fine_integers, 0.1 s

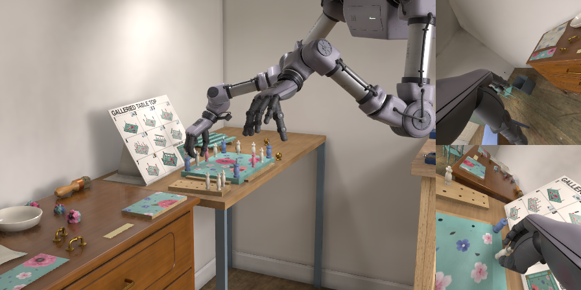R 491 -520 69, 4 0 -100, 94 35 4, 22, tips 15 28 124, 22 66 125, 5 65 125, -12 42 59, -28 39 53. L 466 288 316, 12 34 -93, -88 -40 -26, 96, tips 15 12 123, 26 -105 124, 5 -106 125, -16 -106 122, -40 -102 103. Base. Camera 866 1571 604, -21 -95 -23, -98 22 -1
49056,-51990,6949,17767,25561,387,2235,1491,2809,12450,2215,6570,12482,500,6517,12521,-1161,4173,5856,-2754,3933,5259,46553,28790,31556,-23679,14625,1072,9600,1503,1200,12308,2592,-10544,12443,500,-10620,12530,-1612,-10634,12168,-3972,-10202,10318,0,0,0

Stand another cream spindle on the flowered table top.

49056,-51990,7149,17765,25559,387,2420,1495,2633,12448,2188,6590,12486,500,6650,12525,-1161,3974,6456,-2754,3833,5759,46553,28788,31557,-23679,14626,1074,9600,1500,1195,12309,2592,-10541,12444,500,-10617,12530,-1612,-10633,12168,-3972,-10201,10319,3,-6,-1
